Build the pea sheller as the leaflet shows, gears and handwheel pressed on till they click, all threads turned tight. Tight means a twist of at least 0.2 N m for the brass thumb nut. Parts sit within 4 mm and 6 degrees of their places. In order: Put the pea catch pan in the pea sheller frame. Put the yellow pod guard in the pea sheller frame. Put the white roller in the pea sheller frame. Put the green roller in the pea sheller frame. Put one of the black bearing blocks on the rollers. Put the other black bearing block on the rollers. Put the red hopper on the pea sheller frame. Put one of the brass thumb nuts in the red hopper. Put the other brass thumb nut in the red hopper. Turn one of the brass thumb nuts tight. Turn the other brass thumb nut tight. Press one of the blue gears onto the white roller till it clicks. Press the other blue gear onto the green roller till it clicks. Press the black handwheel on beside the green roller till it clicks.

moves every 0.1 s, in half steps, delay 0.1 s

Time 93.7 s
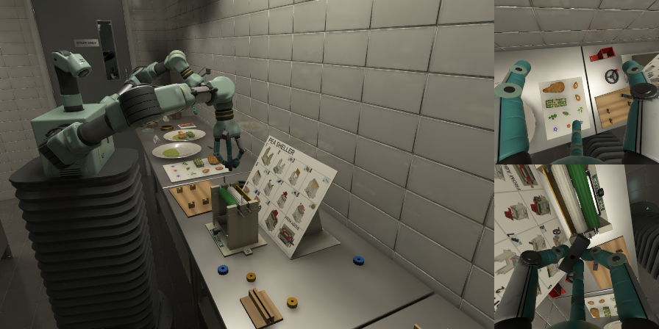C521 R485595496509599495415510551017t500478647i510509644m491509644e431537449 L450568635557582498561456434142t500582647i571459647m429459647e358542668

R535520361497570498500
R531530376497564498500
R526534399497554498500
R519532422497542498500
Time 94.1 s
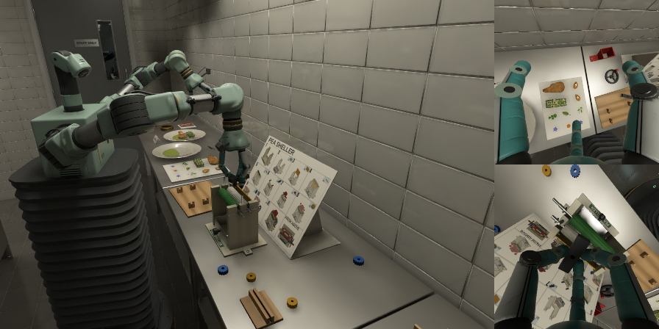C521 R492600470506599490447512584017t500478647i510509644m491509644e428541438 L450568634557582498561456434142t500582647i571459647m429459647e358542668

R512524447497530498500
R507516468498518499500
R502508484498510499500
hold
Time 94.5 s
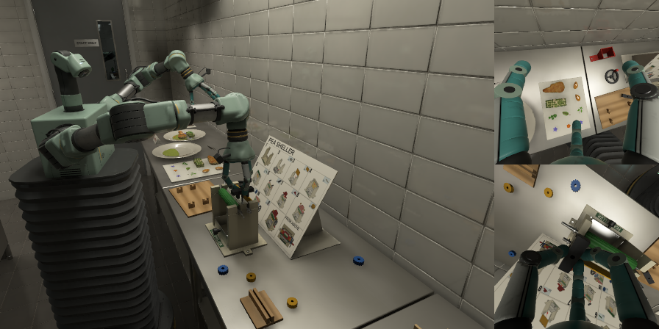C521 R494603463505599488459513590017t500478647i510509644m491509644e428544437 L450568634557582499561456434142t500582647i571459647m429459647e358542668

R497498498
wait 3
R497496500
R498496503
hold
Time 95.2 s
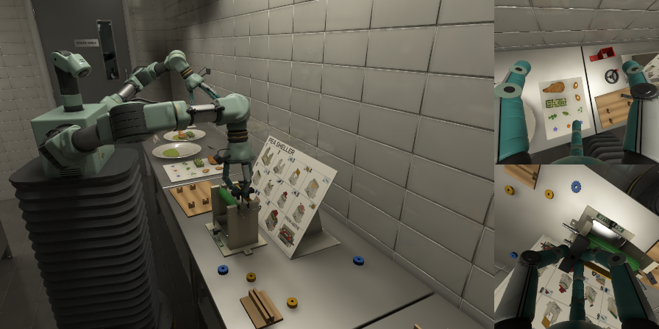C521 R494603462505599487460514591017t500478647i510509644m491509644e428544436 L450568634557582498561456434142t500582647i571459647m429459647e358542668

hold
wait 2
R494498498501500498500
R495500496504498498500
R494504495505498496500
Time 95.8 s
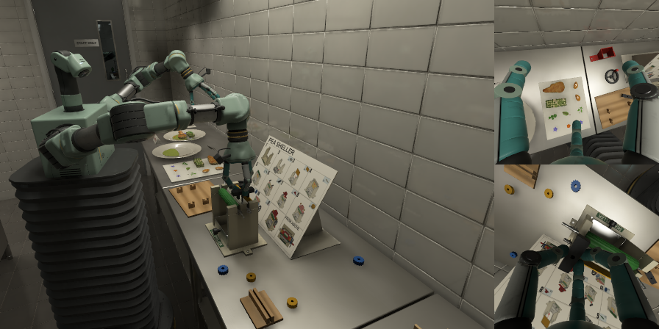C521 R494603463506599488460514591017t500478647i510509644m491509644e428544436 L450568634557582498561456434142t500582647i571459647m429459647e358542668

R494508495505498496500
R495512496
R497512498
R497508500
